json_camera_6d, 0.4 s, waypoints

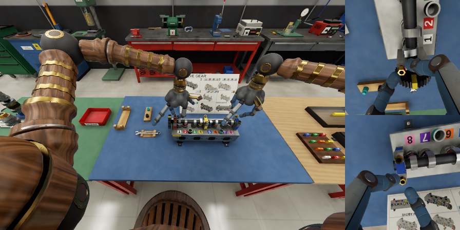R 384 -12 668, 0 66 75, -59 -61 54, 18, tips 0 -19 179, 146 0 158, 0 19 179, -140 0 163. L 17 -4 683, -9 66 74, 62 62 -48, 19, tips 0 20 178, 146 0 157, 1 -19 179, -146 0 158. Base. Head 10 48. Camera 689, 0 -66 -75
{"right": {"position": [0.384, -0.012, 0.668], "rotation": [-0.811, 0.440, -0.386, -0.585, -0.607, 0.538], "gripper": 0.018, "thumb": [0.000, -0.019, 0.179], "index": [0.146, 0.000, 0.158], "middle": [0.000, 0.019, 0.179], "ring": [-0.140, 0.000, 0.163]}, "left": {"position": [0.017, -0.004, 0.683], "rotation": [0.782, -0.417, 0.462, 0.617, 0.621, -0.483], "gripper": 0.019, "thumb": [0.000, 0.020, 0.178], "index": [0.146, 0.000, 0.157], "middle": [0.001, -0.019, 0.179], "ring": [-0.146, 0.000, 0.158]}, "base": [0.000, 0.000, 0.000], "head": [0.176, 0.841]}

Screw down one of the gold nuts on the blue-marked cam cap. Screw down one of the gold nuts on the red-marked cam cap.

{"right": {"position": [0.383, -0.003, 0.679], "rotation": [-0.903, 0.323, -0.284, -0.430, -0.674, 0.600], "gripper": 0.018, "thumb": [0.000, -0.019, 0.179], "index": [0.146, 0.000, 0.158], "middle": [0.000, 0.019, 0.179], "ring": [-0.146, 0.000, 0.157]}, "left": {"position": [0.016, -0.004, 0.683], "rotation": [0.782, -0.418, 0.462, 0.617, 0.621, -0.483], "gripper": 0.019, "thumb": [0.000, 0.020, 0.178], "index": [0.147, 0.000, 0.157], "middle": [0.001, -0.019, 0.179], "ring": [-0.146, 0.000, 0.158]}, "base": [0.000, 0.000, 0.000], "head": [0.176, 0.841]}
